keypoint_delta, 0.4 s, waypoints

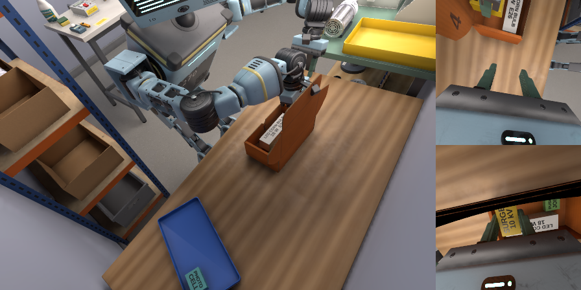R 158 661 602, 16 98 -13, -66 0 -75, 39. L 199 609 761, -23 93 -27, -75 1 66, 50. Base. Camera 776, -16 78 60, 98 20 0

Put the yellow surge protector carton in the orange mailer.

R502547499497500495501500503 L500500500 B500500500
